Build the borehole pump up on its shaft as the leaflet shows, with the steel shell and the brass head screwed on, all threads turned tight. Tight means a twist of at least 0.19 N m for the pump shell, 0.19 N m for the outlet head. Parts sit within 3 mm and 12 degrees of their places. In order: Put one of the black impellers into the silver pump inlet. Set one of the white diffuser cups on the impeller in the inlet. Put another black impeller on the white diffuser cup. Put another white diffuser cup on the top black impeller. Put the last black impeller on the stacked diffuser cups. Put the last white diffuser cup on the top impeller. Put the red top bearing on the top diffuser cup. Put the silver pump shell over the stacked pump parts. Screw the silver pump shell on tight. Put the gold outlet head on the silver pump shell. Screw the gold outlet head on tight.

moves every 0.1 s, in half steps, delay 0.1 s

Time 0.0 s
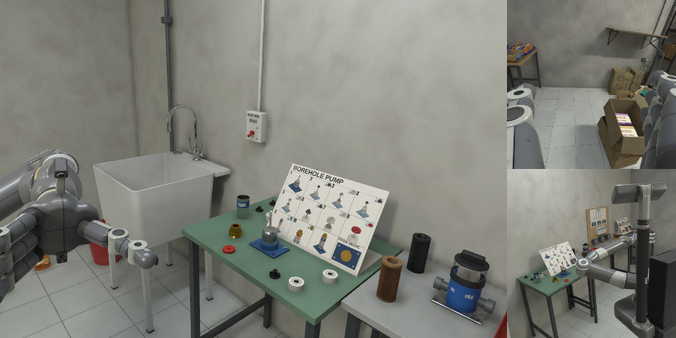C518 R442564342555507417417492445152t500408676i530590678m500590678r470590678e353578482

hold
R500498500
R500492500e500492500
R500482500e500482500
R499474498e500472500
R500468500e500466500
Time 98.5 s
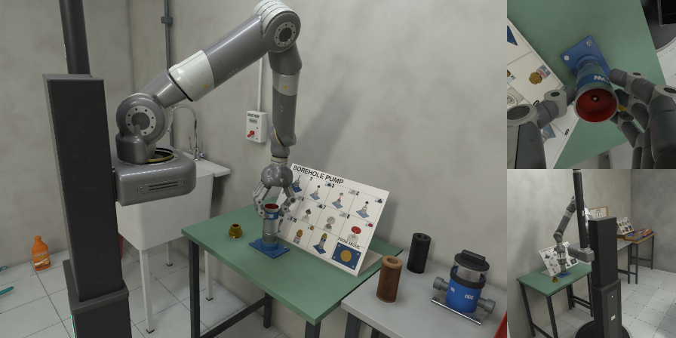C518 R519626529493600498402493484051t500466675i530531677m500540678r470530677e510477474

hold
Rt500511498
Rm500485498r500497500
hold
R499498498500520500500t500511497i500498500
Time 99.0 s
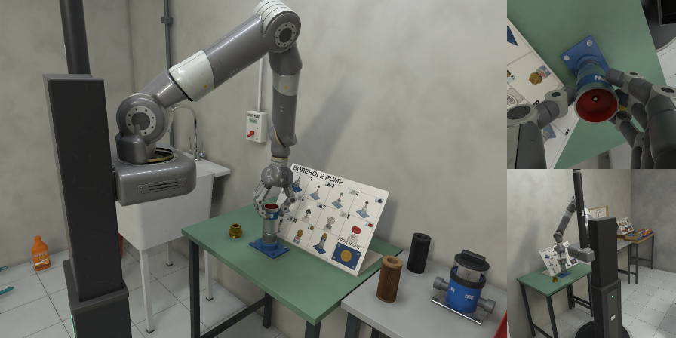C518 R519626529493600498402492484050t500467675i530526676m500541678r470527677e510477474

R499500498500550500500
R498500496500576500500
R498500496500594500500
R498500496500602500500
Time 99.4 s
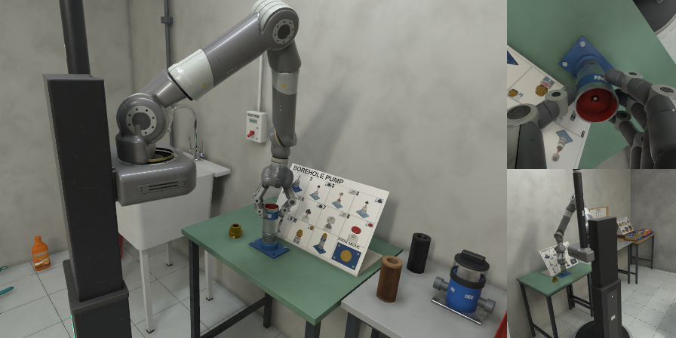C518 R519626529492600501402492519050t500467675i530525677m500540678r470526677e508475475

R498500496500604500500
R496500497500604500500
R496500497500608500500
R496500500500610500500
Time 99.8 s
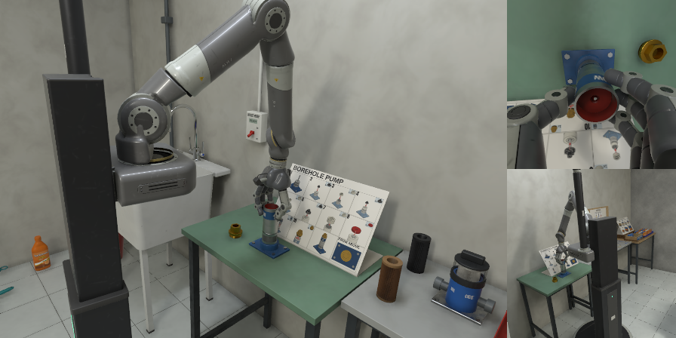C518 R519626528495600506446492584050t500467675i530525677m500540678r470526677e503470481

R496500500500610500500
R496500502498610501500
R496500502498610501500
R497500504500608500500
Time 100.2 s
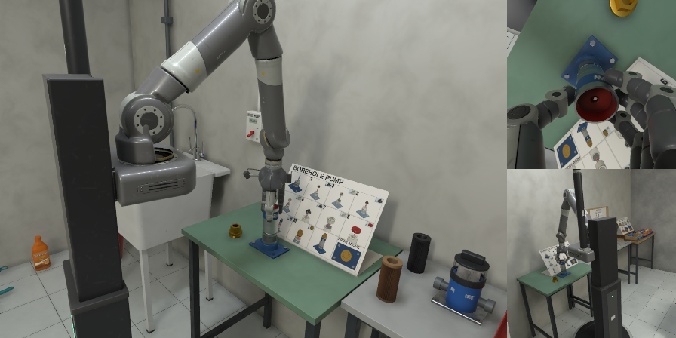C518 R518626528501600507528493596050t500467675i530525677m500540678r470526677e494466492

R497500504500608500500
R499500503500610500500
R500500504498610501500
R502500504498608501500
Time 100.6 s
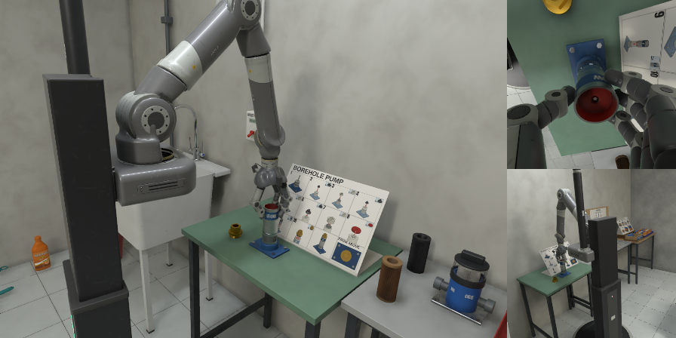C518 R517627528506600504590493542050t500467675i530525677m500540678r470526677e485465504

R502500504500608500500
R502502504500610500500
R504502503498610501500
R504500503498608501500e462520548
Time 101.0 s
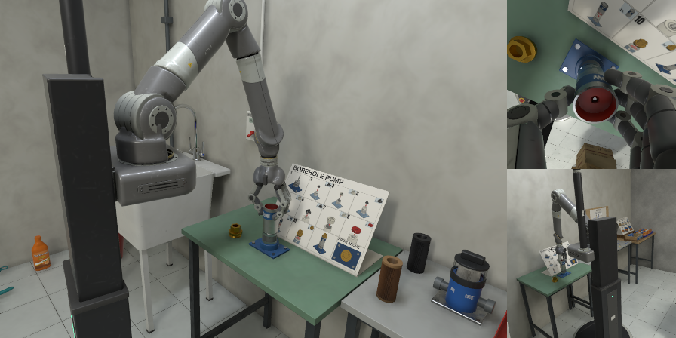C518 R517627529507600498591493460050t500466675i530525677m500540678r470526677e476467515

R503502501498608501500
R504502500500608500500
R504502500500610500500
R504502498498610501500
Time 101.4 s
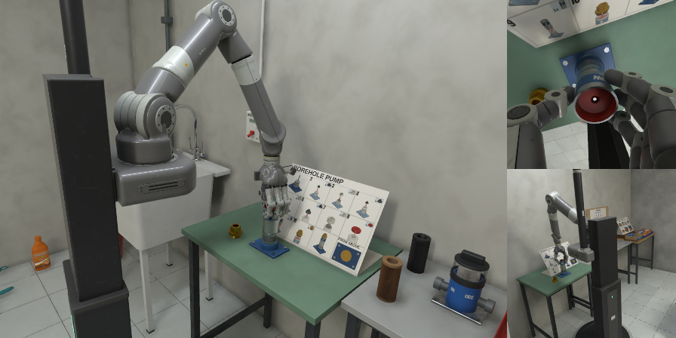C518 R518627530502600494530493405050t500466675i530525676m500540678r470526677e468472526

R504502498498608501500
R503502496500608500500
R503502496500610500500
R502502495500610500500e488526524
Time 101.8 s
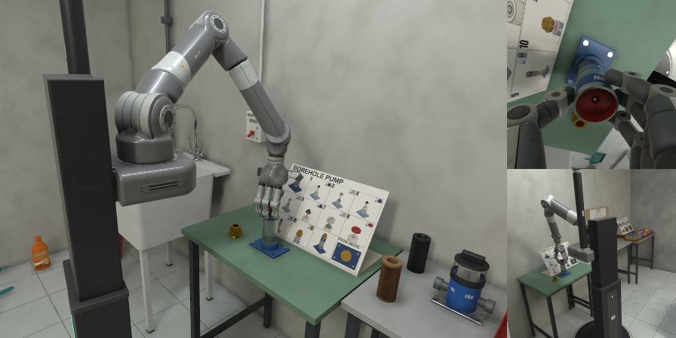C518 R519627530496600494448493415050t500466675i530525677m500540678r470526677e462479534

R502502495500608500500
R502502495500600500500
R500500496500586500500
R499500498500562500500t500507499m500492499
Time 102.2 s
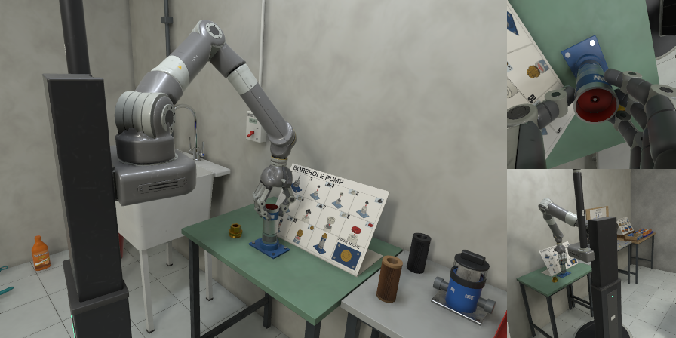C518 R519627529493600499402493481050t500467675i530525677m500540678r470526677e458485539

R499502498500528500500t500501500m500499500r500499500
Rt500499500i500501500m500501500r500501500
Rt500497500i500503500m500503500r500503500
Rt500496500i500505500m500504500r500505500
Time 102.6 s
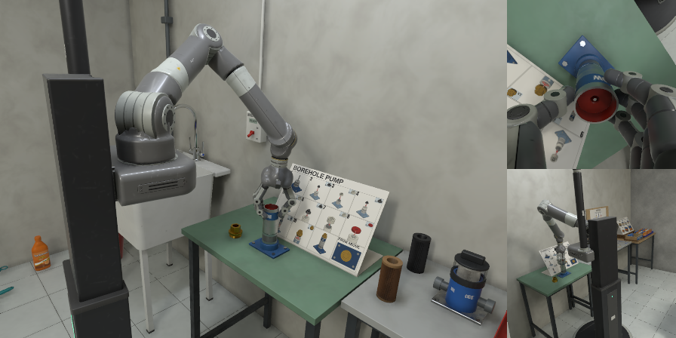C518 R519627529493600501401493509053t500465676i530525677m500541679r470526677e457487541

R500500500t500493500i500512501m500507500r500511501
Rt500490500i500515501r500514501
Rt500493500m500502499r500512500
Rm500498499r500507500
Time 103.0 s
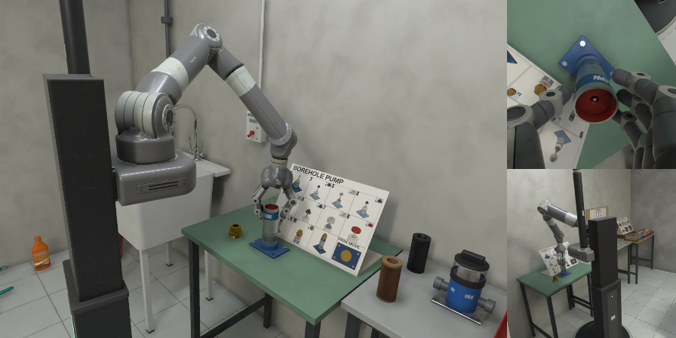C518 R519627529493600501401493508067t500457676i530538677m500547679r470538678e457487541

Ri500503500m500496499
R500500500500486500500m500497500
R501500502500458500500r500501500
R499500503500428500500
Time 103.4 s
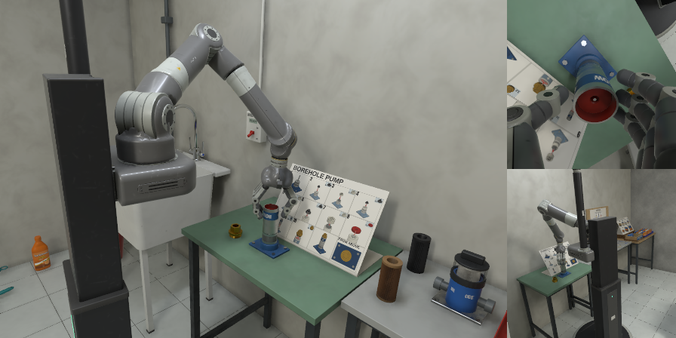C518 R519627529493600500400493499066t500455676i530542677m500544678r470543678e457486541

R499500503500406500500
R499498503500394500500
R497500504500392500500
R496500504500392500500
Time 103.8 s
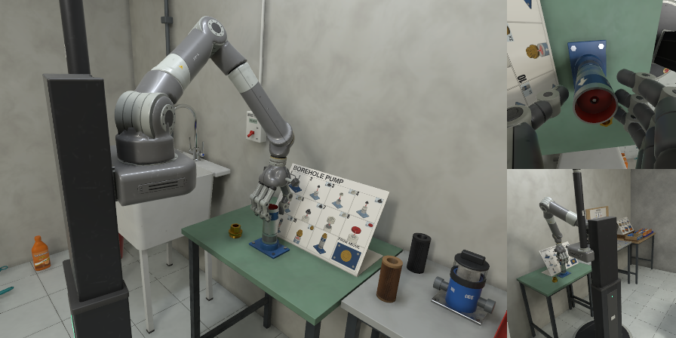C518 R519627529495600495427493432065t500455676i530543677m500544678r470543678e460482537

R495498503500390500500
R496498500500390500500
R496500500502392499500
R496500500502392499500
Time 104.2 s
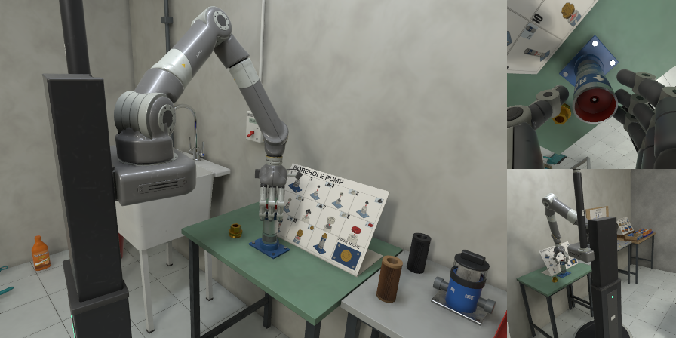C518 R518627530500600493503493400065t500455676i530543677m500544678r470543678e464475530

R496498497500392500500
R496498496500392500500
R496500497500392500500
R497500495500392500500
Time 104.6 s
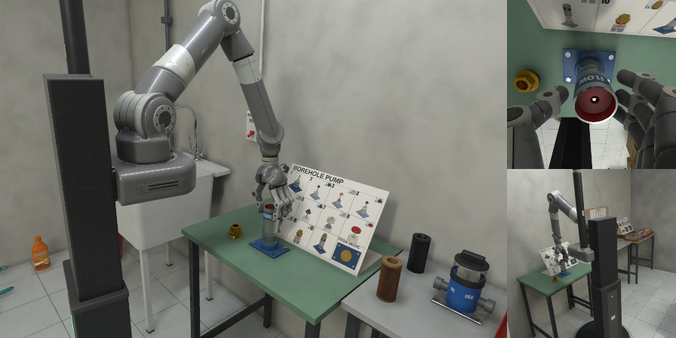C518 R517627530506600496577493437065t500455676i530543677m500544678r470543678e471469521

R499500494500392500500
R499500494500392500500
R500498496501392502500
R500500496501392502500
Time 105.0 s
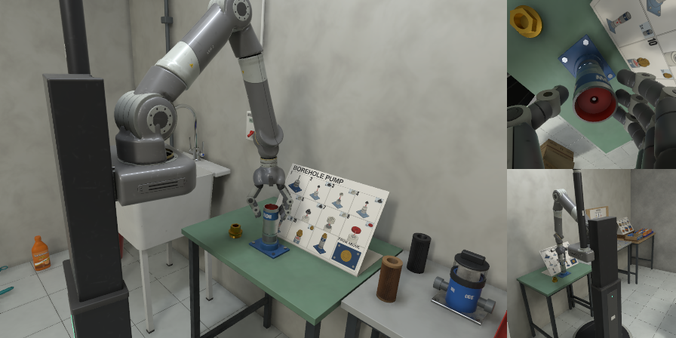C518 R517627529507600501598492516065t500455676i530543677m500544678r470543678e480466511

R504500496500392500500
R504500496500392500500
R503500496501392502500
R505500497501390502500
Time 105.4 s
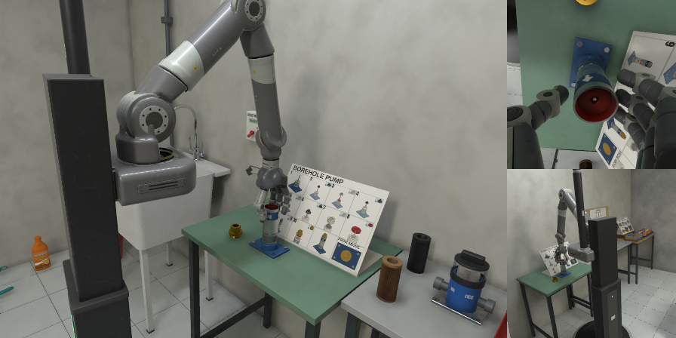C518 R517627528504600506552493585065t500455676i530543677m500544678r470543678e489466499

R505500497500392500500
R504500500500392500500
R505500502500392500500
R505500502501392502500
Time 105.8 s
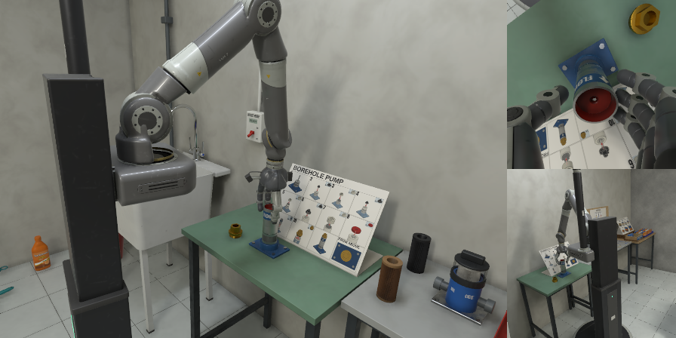C518 R518627528498600507470493595065t500455676i530543677m500544678r470543678e499468487

R505500502501394502500
R504500503500396500500
R502500504500396500500
R500500504500400500500
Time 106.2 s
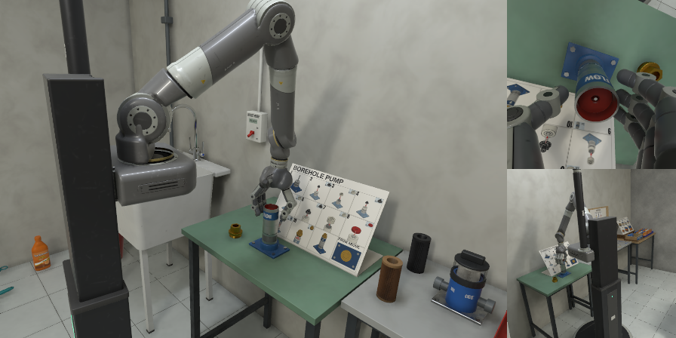C518 R519627528493600503410493543065t500455676i530543677m500544678r470543678e506473477

R502502504500414500500
R502500504500434500500t500506500i500495500m500494500r500494500
R499500503500466500500t500512500i500489500m500488500r500488500
Ri500489500m500498500r500488500
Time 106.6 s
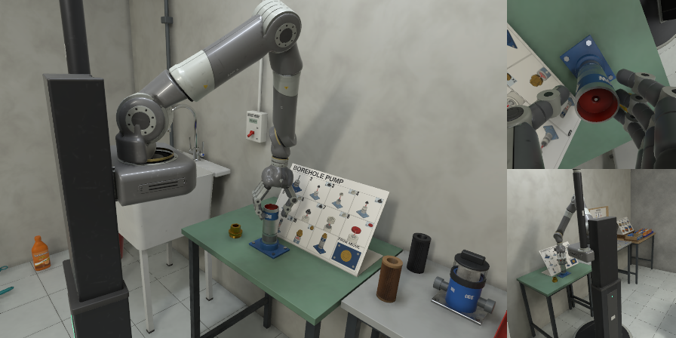C518 R519627529492600499401492485061t500457676i530540678m500542678r470541678e510478474

Rt500512500i500489500m500502500r500488500
R502500499t500500499i500502501m500498500r500501500
Rt500503499i500502500m500493499r500501499
Rt500507498i500500499m500489499r500500499
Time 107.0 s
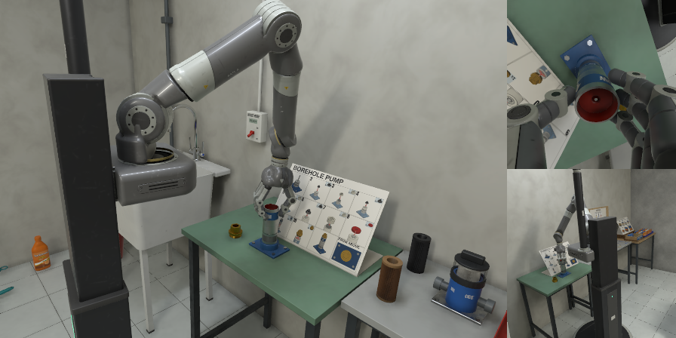C518 R519627529493600499402492484053t500466676i530532678m500542678r470531678e510478474

Rt500510498i500496499r500497499
Rt500512497i500494499m500488498r500494499
Rt500512497
Ri500496500m500486498r500496500
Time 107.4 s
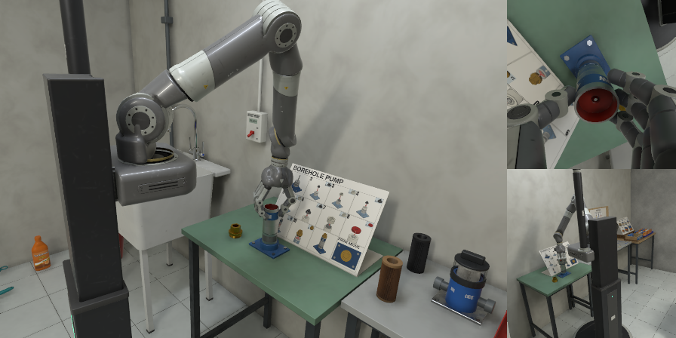C518 R519627529493600499401492485050t500467675i530529677m500540678r470528677e510478474

Rt500512497i500497500
Rm500485498
R499500498500512500500t500516495i500496499m500483497r500495499
R498500496500552500500t500518495m500482497r500494499
R498500496500590500500
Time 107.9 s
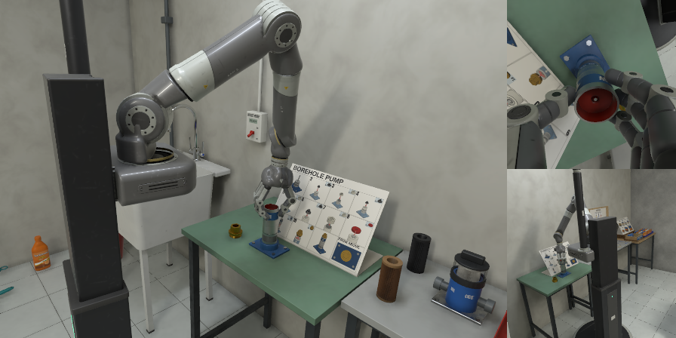C518 R519627529492600499401492488049t500467675i530526677m500540679r470527677e510478474

R497500495500602500500t500519495i500496499
R498500496500604500500t500519494m500482496r500495498
R496500497500604500500
R495500498500604500500
